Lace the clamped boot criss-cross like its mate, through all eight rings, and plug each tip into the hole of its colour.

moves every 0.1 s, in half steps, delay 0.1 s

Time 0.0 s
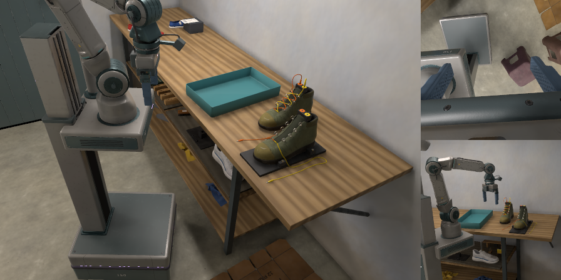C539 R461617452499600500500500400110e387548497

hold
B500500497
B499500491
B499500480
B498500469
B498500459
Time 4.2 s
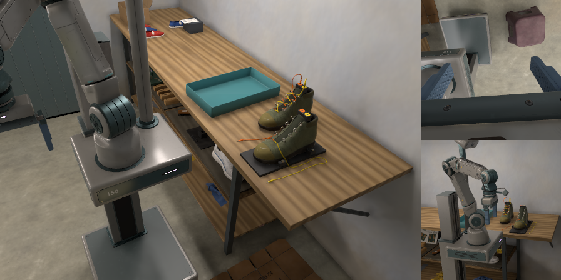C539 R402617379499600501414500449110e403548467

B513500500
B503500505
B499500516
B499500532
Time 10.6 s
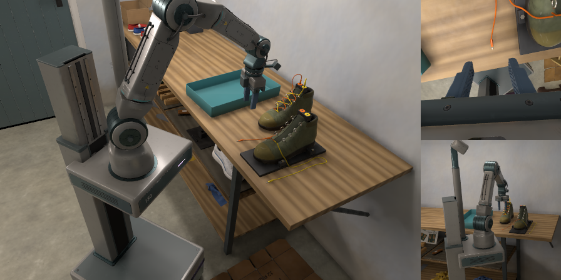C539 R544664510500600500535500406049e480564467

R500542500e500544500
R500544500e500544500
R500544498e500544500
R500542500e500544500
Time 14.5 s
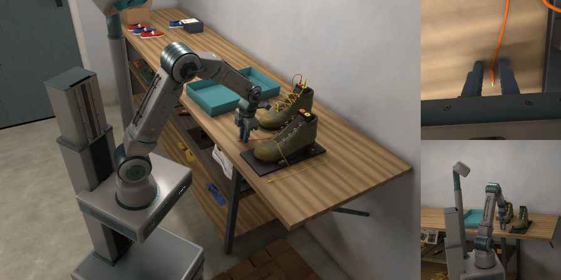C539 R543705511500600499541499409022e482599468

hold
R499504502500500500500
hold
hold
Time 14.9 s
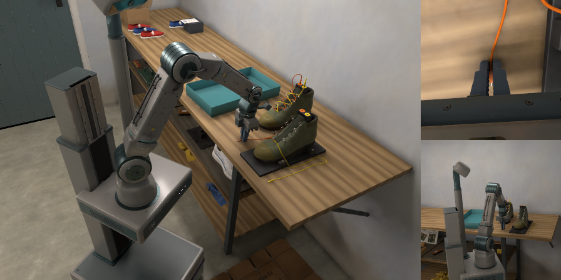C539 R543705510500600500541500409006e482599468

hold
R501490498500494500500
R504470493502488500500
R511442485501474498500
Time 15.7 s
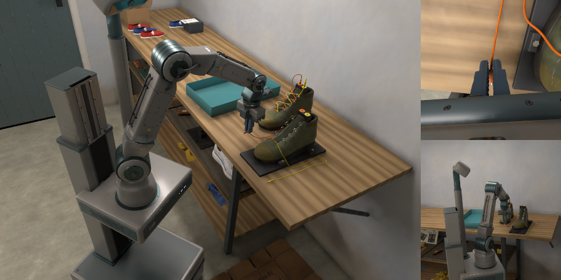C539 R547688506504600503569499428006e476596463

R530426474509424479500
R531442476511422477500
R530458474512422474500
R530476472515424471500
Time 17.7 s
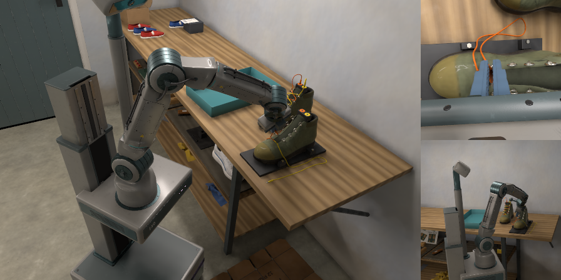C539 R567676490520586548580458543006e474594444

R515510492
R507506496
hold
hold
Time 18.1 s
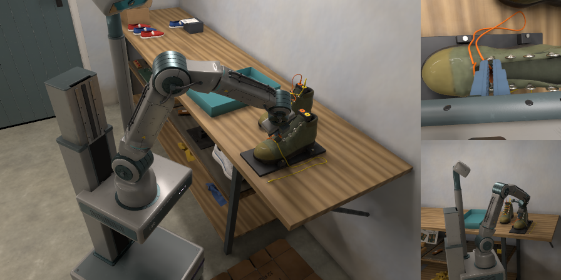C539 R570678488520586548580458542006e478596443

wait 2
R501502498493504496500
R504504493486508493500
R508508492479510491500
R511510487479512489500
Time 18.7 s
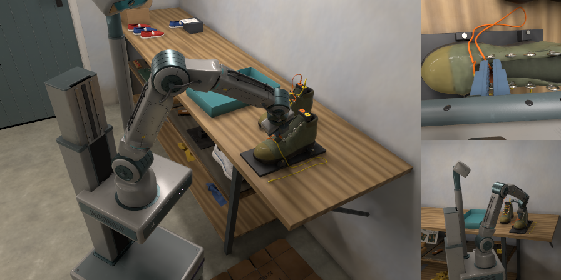C539 R570678488523587543580458542006e477595444

R511510487481510490500
R509506485485508491500
R507506488490506494500
R504504491
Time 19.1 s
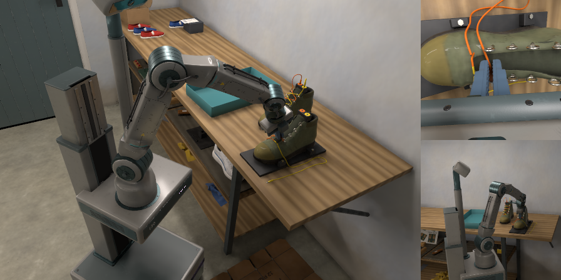C539 R573680485532590530580458542006e475594448

hold
R501502498498500500500
hold
hold
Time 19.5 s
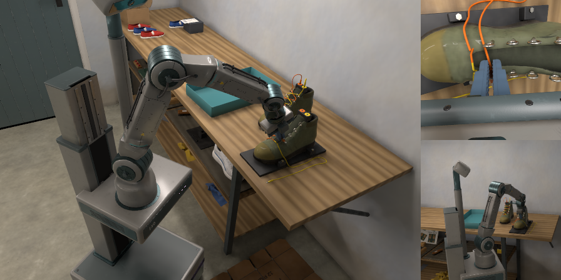C539 R573680484533590527580458542006e474594448

R500502500500500502510
R500502500500500502509
hold
hold
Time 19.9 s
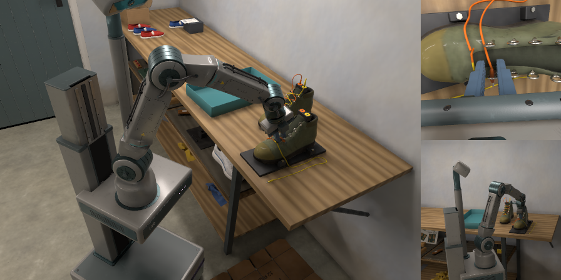C539 R573681484533591527580458542015e475594448

R500498498
R497490497
R494480493500500498500
R498478482495502497500
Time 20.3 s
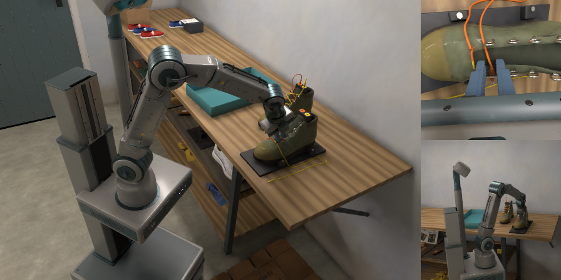C539 R573679483533591527580458542015e474594448

R505482470493504496500
R511490468490504494500
R512498474491504496500
R507502488
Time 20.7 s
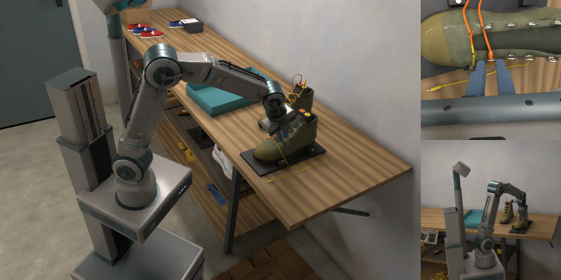C539 R574676478537591521580458543015e471593448

R505502495498502499500
hold
hold
R500504500500500500503
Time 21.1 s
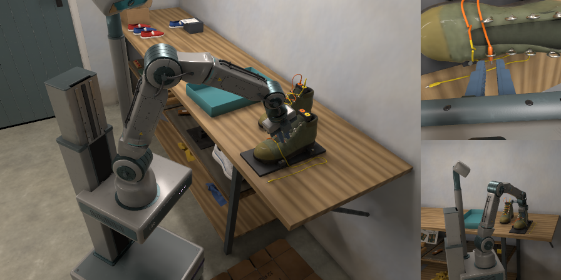C539 R575676477537591519580458543015e472593449

R502508501
R505514503
R509518504
R507518504
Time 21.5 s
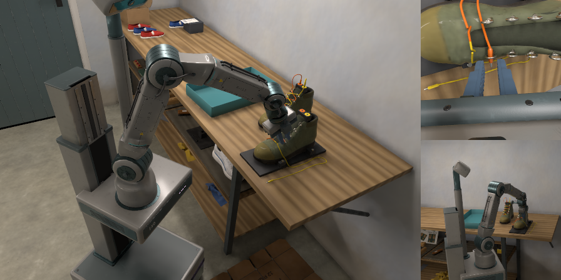C539 R576679478537591519580458543018e473594449

R505514503
hold
R500502500502500500483
hold
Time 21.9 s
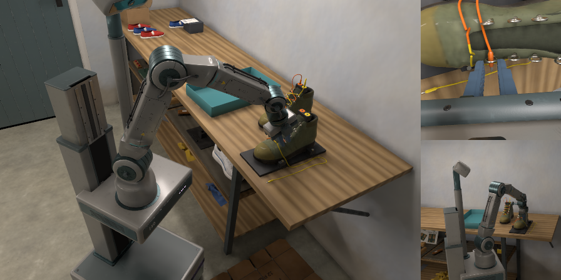C539 R577681478537591519580458543018e475594449

hold
R500500500
R500500498
R502500493
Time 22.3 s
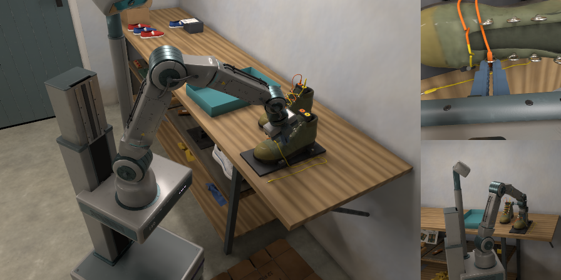C539 R577681478538590520580457542005e475594448

R508500483499500502500
R519500462494500510500
R528502441489500521500
R538520420484500533500
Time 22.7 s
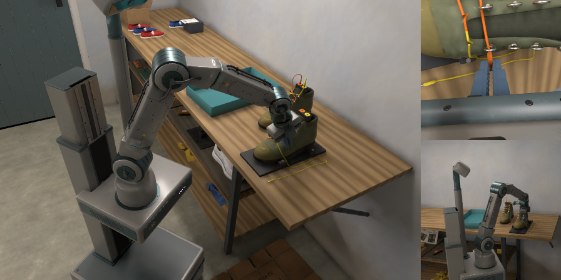C539 R579681473533593518582462543005e477595447

R541540409479500540500e603558492
R538562406479500540500
R530574416483500531500
R522576433488500519500
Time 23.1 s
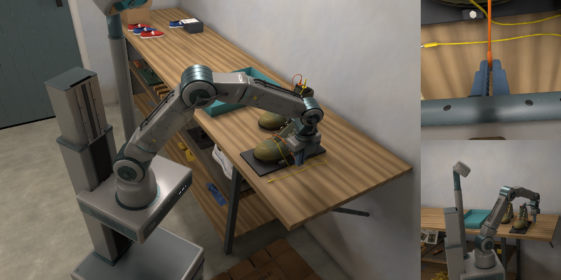C539 R587690455507600504588492547005e496606445

R518570450494500510500
R511554470497500505500
R506540484
R503524495
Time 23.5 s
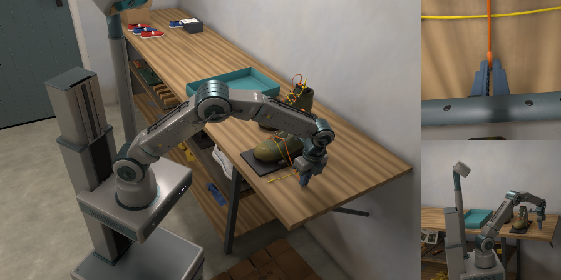C539 R590703446499600500588500547005e507615442

R502514500500500498513
hold
hold
hold
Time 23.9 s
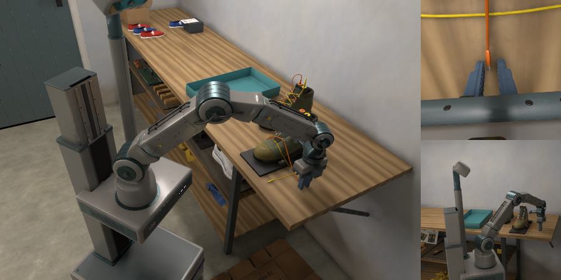C539 R591705446500600500588500547018e508616442

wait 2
R495504505
R491502513500502502500
R484500527500504502500
R478500536
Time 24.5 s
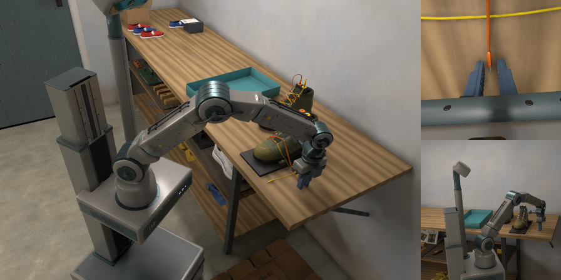C539 R590705446500600499589501546018e508616442

R482500534502504500500
R489502521
hold
hold
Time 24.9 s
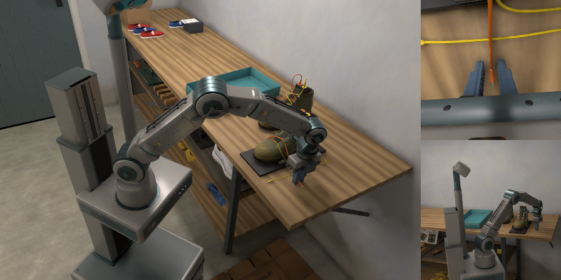C539 R587705452500600500590500544018e505614445

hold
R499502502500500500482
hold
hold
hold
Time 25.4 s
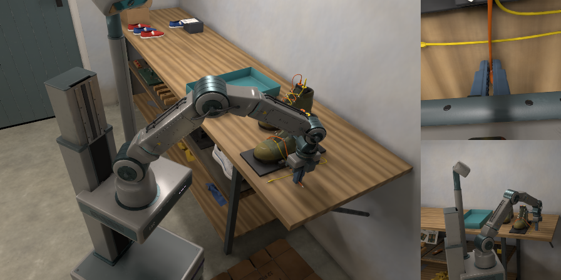C539 R587705452500600499590500544006e505614445

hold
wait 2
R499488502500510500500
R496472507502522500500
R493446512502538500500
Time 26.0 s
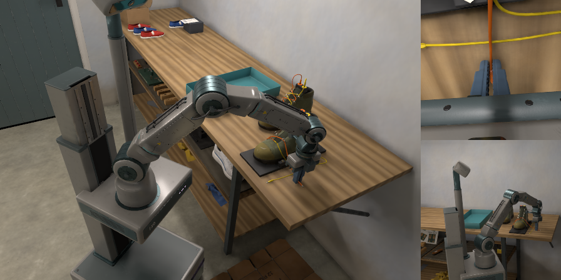C539 R587705452500600500591500542005e505613445

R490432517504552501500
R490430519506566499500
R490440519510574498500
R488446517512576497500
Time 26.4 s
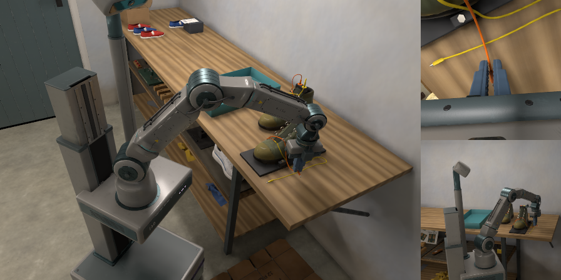C539 R585693456501600502600499508007e500609448

R488448519513576495500
R490450519513578495500
R490450519513578495500
R490452517514578497500
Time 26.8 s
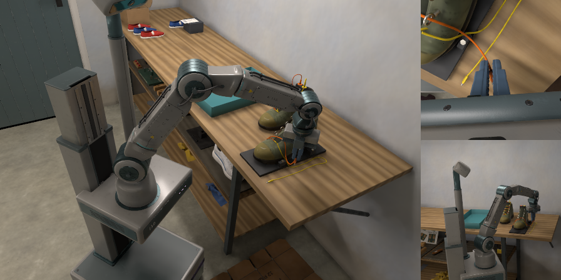C539 R583682459508599508589496455005e492603450

R488452517513578495500
R490460519517578494500
R493468520519576493500
R494480518522576490500
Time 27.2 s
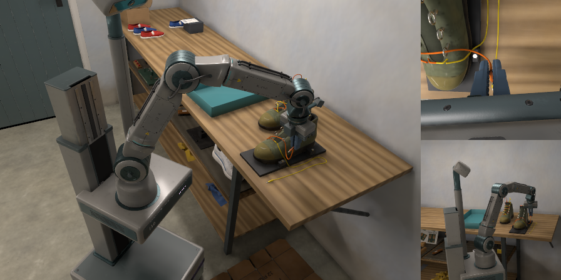C539 R581672463518598511551500414005e483598453

R495490520524574488500
R495498520525574485500
R497502521527574485500
R497502521527574485500
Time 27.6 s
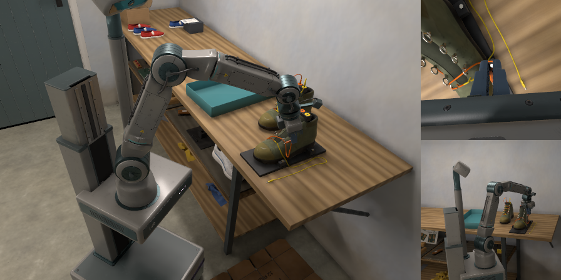C539 R580670467533593513501514401005e474594455

R497502519527574485500
R499502519527574485500
R499502521527574485500
R497504521528572487500
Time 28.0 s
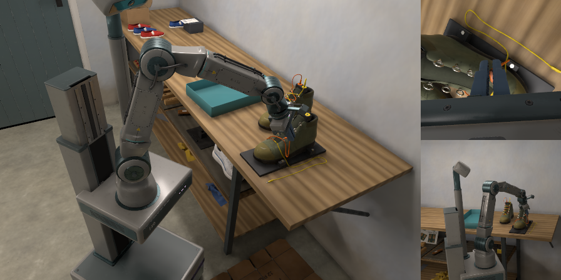C539 R579670471550586509455534418005e467592457

R498504523526568487500e483498529
R498506525520554489500e489500532
R500508531515538492500
R500512533507520496500
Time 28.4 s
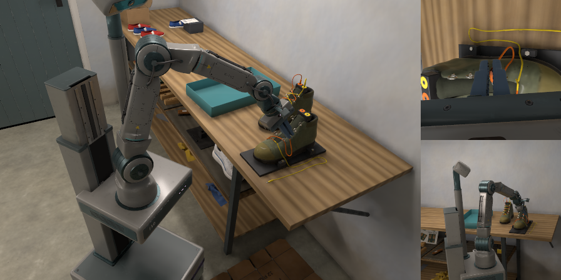C539 R579671477559580498429551452005e463591462

R503514534
R502512531
R501508520
R499504511
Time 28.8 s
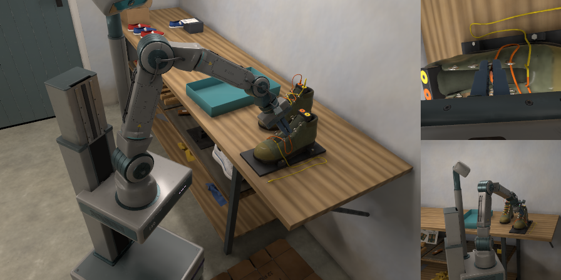C539 R579673483561579495426554460005e465592467

hold
R500500500
hold
R500500500502500500500
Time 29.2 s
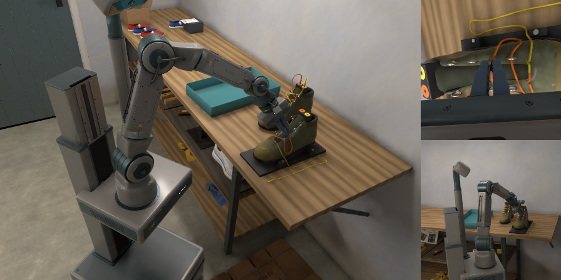C539 R579674485561579495426554460005e465593467

R499502504507496502500
R500504508512492505500
R501506512517488508500
R500508516519486510500
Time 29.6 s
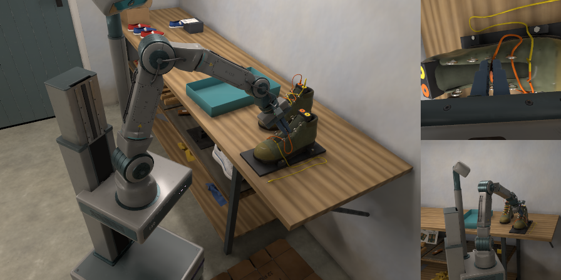C539 R579674486559581500426554461005e465592466

R497510519519486510500
R496510517517488508500
R494504516510492506500
R496504516505496503500
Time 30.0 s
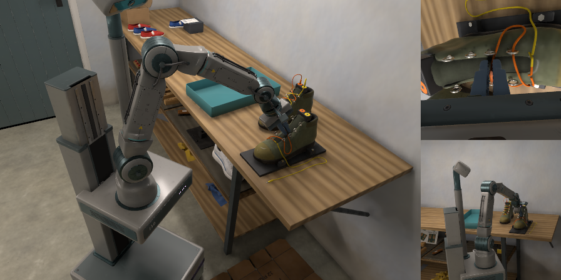C539 R579676488553583515426555461006e468593462

R498502507
hold
hold
R501500498
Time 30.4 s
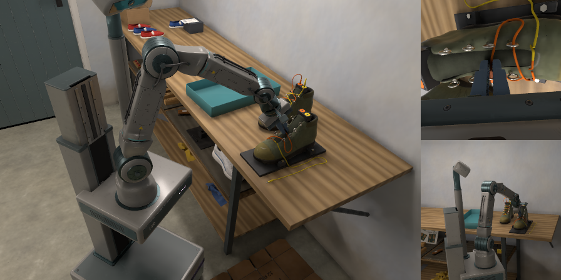C539 R578677490552584518426554461005e468593462

R501500496
hold
R500500498500500500510
R500500500500500500509
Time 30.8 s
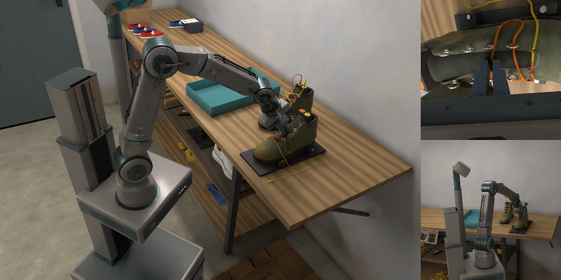C539 R578677490552584518426554461006e469593462

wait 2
R500498500
R493490498
R487482499
R478480512502496501500
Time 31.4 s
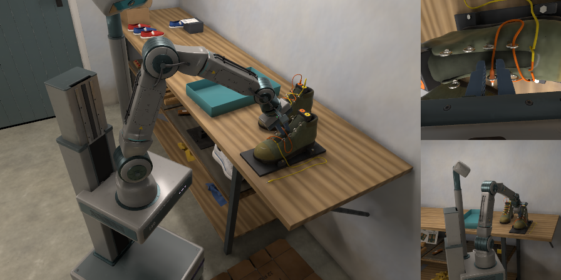C539 R578676490552584518426554461014e468593461

R475486525507494504500
R481494530510494506500
R486498526509494504500
R492502517
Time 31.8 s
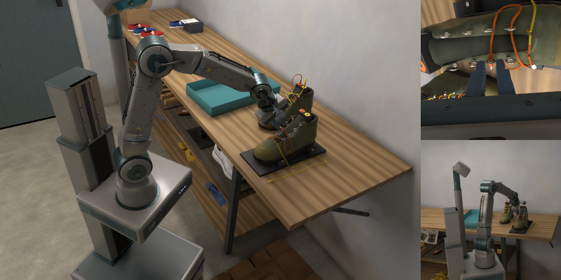C539 R573673494549584523426554461014e465592460

R496500507
hold
hold
R502504500500500500503
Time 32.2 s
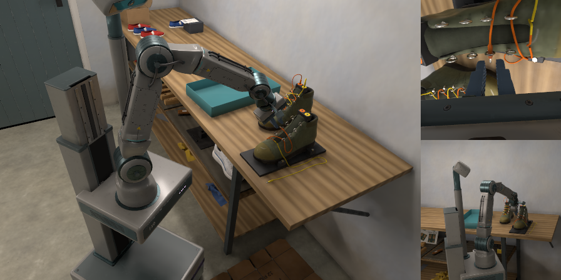C539 R572673496548584526426555461014e465591460

R504508501
R509514504
R512516505
R511514503
